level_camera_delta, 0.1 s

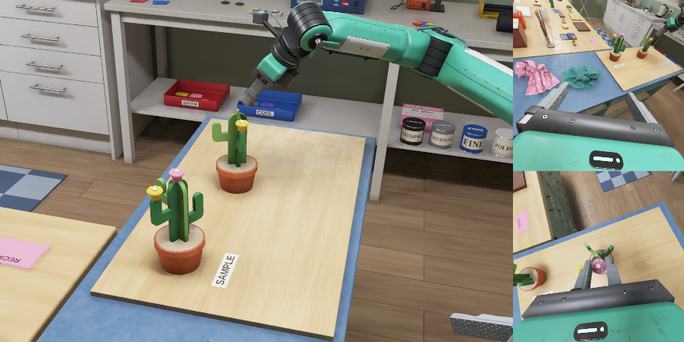R 2 510 1198, -54 81 22, 39 1 92, 26. L 188 449 420, -64 45 63, 70 -1 72, 110. Base. Camera 750, 1 50 87, 100 -3 0

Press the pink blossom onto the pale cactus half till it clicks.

R486504503500500500474 L500500500 B500500500
